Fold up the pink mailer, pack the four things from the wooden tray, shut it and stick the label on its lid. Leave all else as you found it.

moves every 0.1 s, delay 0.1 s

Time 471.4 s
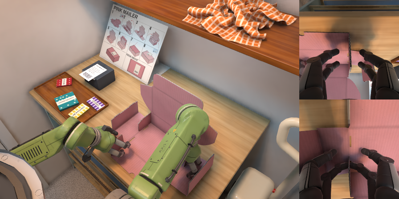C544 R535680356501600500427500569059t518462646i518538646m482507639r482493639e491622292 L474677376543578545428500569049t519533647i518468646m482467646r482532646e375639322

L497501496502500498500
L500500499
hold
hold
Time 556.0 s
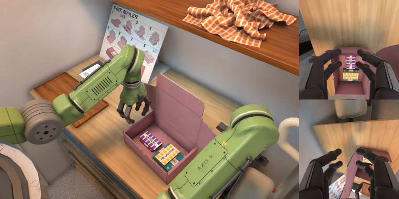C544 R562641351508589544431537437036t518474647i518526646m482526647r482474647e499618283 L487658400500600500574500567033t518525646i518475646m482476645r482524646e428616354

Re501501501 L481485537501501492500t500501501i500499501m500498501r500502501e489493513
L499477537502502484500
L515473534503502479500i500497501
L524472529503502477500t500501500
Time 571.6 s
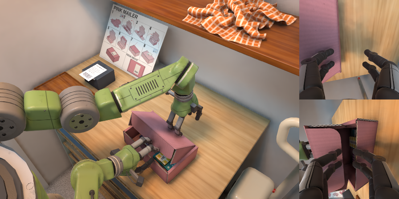C544 R505665358564551558462586466026t518474647i518517644m482516644r482472646e473635246 L538660387514599506573485566075t518545646i518454646m482453646r482545647e458605355

Ri500517504m500518504r500498501 Lm500498500
Ri500519504m500520504r500499501
R499505498498500501500i500521505m500522504 L497505498m500499500
R496504496498500502500i500523505m500524504r500499501 L496505499
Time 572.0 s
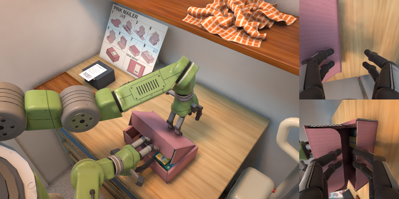C544 R505665358564551558462586466027t518474647i518518644m482517644r482472646e473634246 L538660387514599506573486566075t518545647i518454647m482453646r482545647e459605355

R496507496i500521504m500522504r500500501 L495506498
R497506498i500500499m500501501 L495507498m500501500
R496507497t500504499i500487497m500489498r500506499 L495507497m500502500
R495507496499500500500t500513496i500473493m500474493r500517494 L495508497i500489500
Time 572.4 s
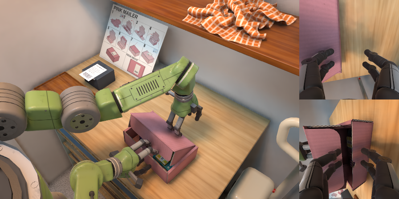C544 R504667357563553557460585465045t518474647i518535648m482537648r482473647e473634244 L538661387513599505573486567075t518545647i518454646m482453646r482545647e458606355

R496507497t500521492i500467488m500467488r500528489 L495508498
R497506498t500495501i500501501m500499500r500496501 L495508498
Rt500485505
Rt500480506m500515506
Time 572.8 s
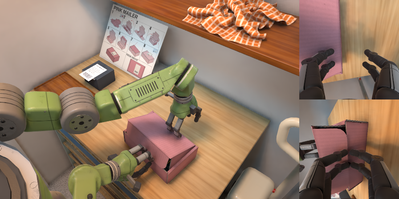C544 R502670355563553556460585464012t518486643i518514643m482515643r482487643e474634244 L537662387513599505573486567074t518545647i518455646m482454646r482545647e458606354

Rt500486504
Rt500489503
Rt500491502
hold
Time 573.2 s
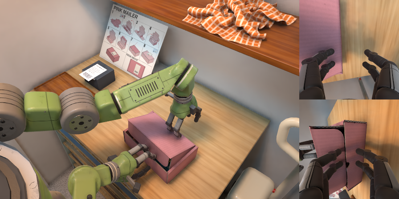C544 R502670355563553556460585464036t518473648i518525647m482525647r482475646e474634244 L537662387513599505573486567074t518545647i518455646m482454646r482545647e458606355

Rt500495500
L496507499
R499499501t501497500 L496509498
R498500500t501498500 L496511498i500487500
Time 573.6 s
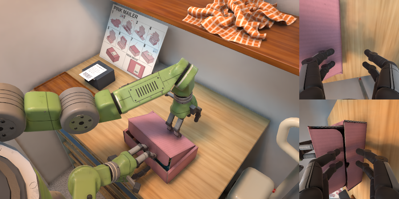C544 R502670355563553556460585464038t518471647i518525647m482525647r482475646e474634244 L537662387513599505573486567074t518545647i518455646m482454646r482545647e458606354

R497502499 L496512498
R497503499t500499501 L495514497
R496502497 L495514497
R494500495t500499501 L495515497
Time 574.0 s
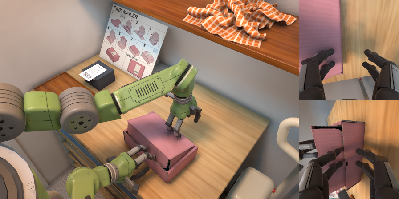C544 R501671354563553556460585464036t519473647i518525647m482525647r482475646e474634243 L537663386513599505573487567073t518545647i518456646m482454646r482545647e458607354

R490499492 L495514498i500486500
R487499490t500501500 L495512498i500486500
R487500490t499502499 L495512498
R489499491t499503499 L496511498i500488501
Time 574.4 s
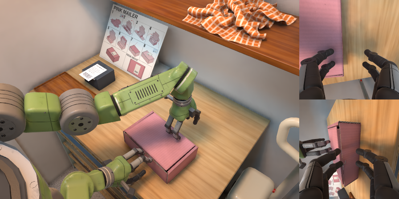C544 R497671350563553556460585464037t519472647i518525647m482525647r482475646e477633241 L536665386513599505574487567076t518545646i518453646m482454646r482545647e457608354

R491499494 L496511498
R494500496t500501500 Li500489501
L496511498
Li500489501
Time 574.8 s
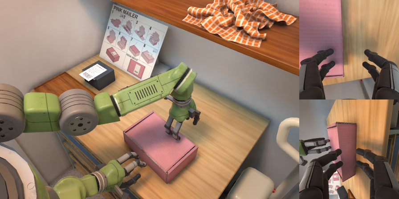C544 R494671348563553556460585464034t518474647i518525647m482525647r482475646e479633240 L536665386512599505574487566076t518545646i518453646m482454646r482545647e457607354

hold
hold
R506495494499500501500t500505500i500495500m500495500r500504500 L496503498t500494500i500503501m500506500r500494500
R513490487497500503500 L495495499501500496500t500489500i500511501m500512500r500489500
R516488484496500504500t500505500i500495500m500494500r500504500 L490486506506498487500t500488500i500512500m500512500r500488500
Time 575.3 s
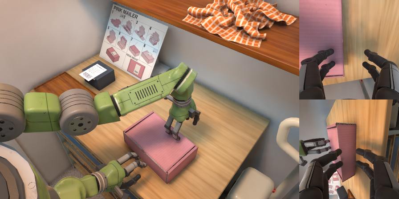C544 R496670346562555556459584463030t518477647i518523647m482523647r482477646e478632236 L536665386512599505574488567071t518542647i518455647m482457646r482542647e456609353

R516487484497500504500t500505500i500495500m500494500r500504500 L483478514512498479500t500488500i500512500m500512500r500488500
R515486484497501504500t500505500i500495500m500495500r500504500 L473482523524504480500t500488500i500512500m500512500r500488500
R514487485496501503500t500505500i500495500m500494500r500504500 L468488530536510485500t500488500i500512500m500512500r500488500
R516488485496500503500t500505500i500495500m500494500r500504500 L466494534541512493500t500495500i500512500m500511500r500489500
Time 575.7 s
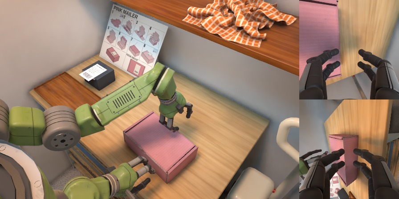C544 R503665339559562552454578459017t518483647i518517647m482517647r482481646e474628229 L528657394537588529568453556040t518526647i518470647m482472646r482528647e434625345

R517489486496500504500t500505500i500495500m500494500r500504500 L467496537541511499500t500495500i500506500m500505500r500495500
R518491491496500505500t500505500i500495500m500494500r500504501 L468498538540510505500i500505500m500504500r500496500
R520491496495500505500t500505500i500495500m500494500r500504501 L467499538539510509500t500494498i500507498m500506498r500493498
R520491497495501505500t500505500i500495500m500494500r500505500 L466499538538510512500t500499500i500502500m500501500r500499500
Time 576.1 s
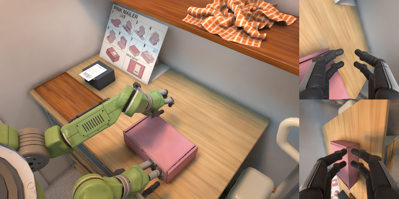C544 R511661334554569548449572454005t518490647i518511647m482510647r482486647e465627230 L515655410544561566576435509024t518520647i518479647m482480646r482520647e416634338

R519491498494501506500t500505500i500495500r500506500 L466499538536510514500
R517494503493500507500t500504500i500495500r500506500 L466498539535509516500
R516496509492500508500r500506500 L466498538533508517500
R516498511492500509500t500505498i500494497m500494497r500506497 L465499537531508519500
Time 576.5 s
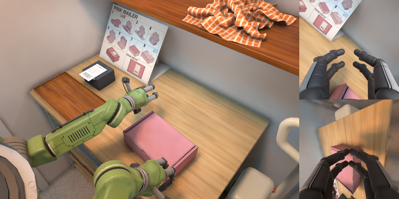C544 R519658335547578541442562448000t518494647i518508648m482506647r482491647e462629242 L500653427545532583586459469022t518519647i518481647m482481646r482519647e405637335

R516498512491500509500i500494497m500494497r500505497 L463499536530508521500
R516498514491500509500 L460500531528508522500
R516498516492500509500t500505498i500493497m500494498r500506498 L456500525526507523500
R517499516492501509500 L452500519525507524500
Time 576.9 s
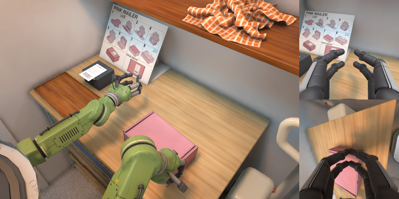C544 R526658341535588531435547440000t518495647i518507647m482505647r482492647e469629261 L484652442549511587587504450022t518519647i518481647m482481646r482519647e400638332

R517499516491501509500 L450500514523507525500
R517498517491500510500t500504498r500505498 L448500510521506526500
R517498517492500510500i500494498 L448499507519506526500
R517499517492500509500t500503498m500495498 L448499505517506527500
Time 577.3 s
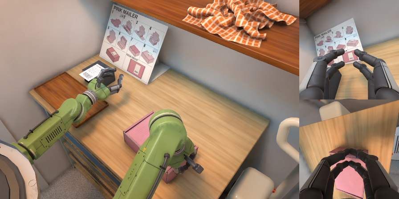C544 R533658348522596519429529436000t518495647i518507647m482505647r482492647e481624278 L463653447555503583571551451022t518519647i518481647m482481646r482519647e396638325

R517500516492500509500i500494497m500495497 L449499504516506528500
R516499515493500508500 L449500504515506530500
R515499514493500508500 L450500505513506531500
R515499514493500508500 L450500505511507532500
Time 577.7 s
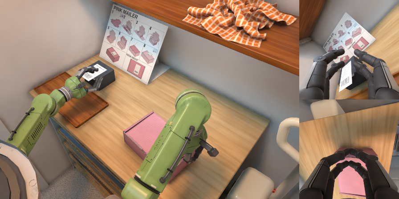C544 R540658355509599507426511433000t518494647i518507647m482505647r482492647e492617292 L441653449561510579536585461022t518519647i518481647m482481646r482519647e398637323

R514499513494500507500i500495498 L450500506510508534500
R508499508496500504500 L453502507508510535500
R502499502m500495498 L459506509504511534500
Rt500503498r500504498 L478516511499508521500
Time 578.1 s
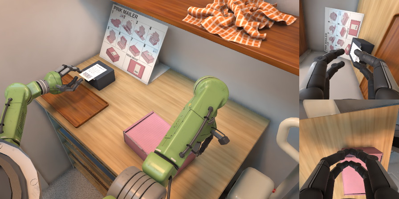C544 R544658360499600499426499433000t518494647i518507647m482505646r482492647e499611300 L420656451560532573484595472022t518519647i518481647m482481646r482519647e398636331

L498522513495505507500
L506516509495502500500
Rm500496498r500504498
Ri500496498 L501499499499500500500
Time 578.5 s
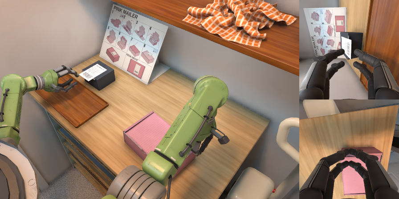C544 R544658360500600499426499433000t518494646i518507647m482505647r482492647e498611300 L418663455561542567472591469022t518519647i518481647m482481646r482519647e397636338

hold
hold
Rt500503499 L500499499
hold
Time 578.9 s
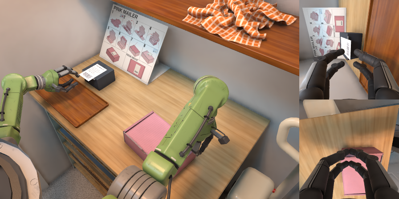C544 R544658359500600499426499433000t518494646i518507646m482505646r482492646e498611300 L418663455561543567471590468022t518519647i518481647m482481646r482519647e397636338

L501499499
L501499499
Rt500502498
hold
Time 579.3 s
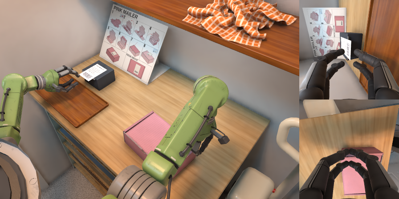C544 R544658360500600499426499433000t518494646i518507646m482505646r482492646e498611300 L418663455561543567471590468022t518519647i518481647m482481646r482519647e397636338

hold
Rr500503498
L505503504
L514509513
L517512518
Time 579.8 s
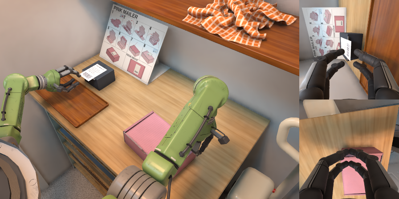C544 R544658359500600499426500433000t518494646i518506646m482505646r482492646e498611300 L421665458561543567471591468022t518519647i518481647m482481646r482519647e397636340

L515510516
L512508512
L509505508
Rm500497498 L505502504
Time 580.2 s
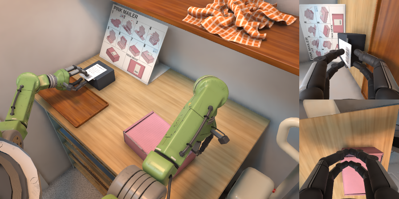C544 R544658360500600499426499433000t518494646i518506646m482505646r482492646e498611300 L427669464561543567472590468022t518519647i518481647m482481646r482519647e397636346

L502501501
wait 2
Lt500497500i500503500m500502500r500497500
Lt500495500i500505500m500504500r500495500
Lt500495500i500505500m500504500r500495500
